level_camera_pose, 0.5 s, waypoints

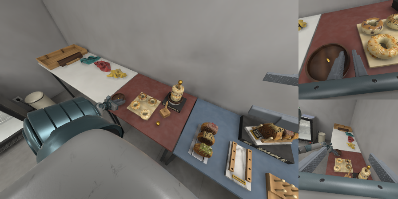R 290 185 174, -68 28 68, 67 -12 73, 128. L -255 755 602, 46 54 71, 83 3 -55, 24. Base. Camera 809, 0 77 63, 100 0 0
R572546293432528568567488573128 L436689400546554571583503445024 B500500500

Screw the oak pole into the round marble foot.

L444674394550564558575502433024
